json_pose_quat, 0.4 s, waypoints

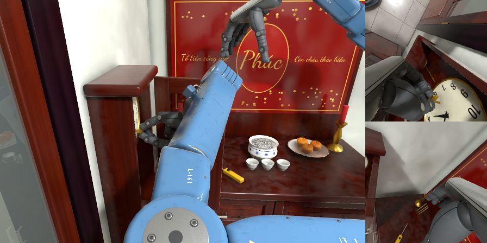R 726 23 577, 0 0 -100, 100 0 0, 136, tips 21 -15 175, 30 148 177, 6 149 178, -18 150 173, -40 147 146. L 816 366 374, 90 40 -20, 22 -2 98, 0, tips 23 -55 177, 31 -79 179, 8 -72 175, -13 -61 79, -32 -59 72. Camera 253 718 686, 69 -61 -40, -67 -75 0
{"right": {"position": [0.726, 0.023, 0.577], "rotation": [0.000, -0.708, -0.707, 0.002], "gripper": 0.136, "thumb": [0.021, -0.015, 0.175], "index": [0.030, 0.148, 0.177], "middle": [0.006, 0.149, 0.178], "ring": [-0.018, 0.150, 0.173], "little": [-0.040, 0.147, 0.146]}, "left": {"position": [0.816, 0.366, 0.374], "rotation": [0.317, 0.455, 0.626, 0.549], "gripper": 0.000, "thumb": [0.023, -0.055, 0.177], "index": [0.031, -0.079, 0.179], "middle": [0.008, -0.072, 0.175], "ring": [-0.013, -0.061, 0.079], "little": [-0.032, -0.059, 0.072]}}

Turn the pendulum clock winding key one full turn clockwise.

{"left": {"rotation": [0.315, 0.453, 0.625, 0.552], "gripper": 0.019, "thumb": [0.022, -0.044, 0.176], "index": [0.033, -0.088, 0.178], "middle": [0.008, -0.087, 0.177], "ring": [-0.015, -0.060, 0.084], "little": [-0.031, -0.059, 0.077]}}
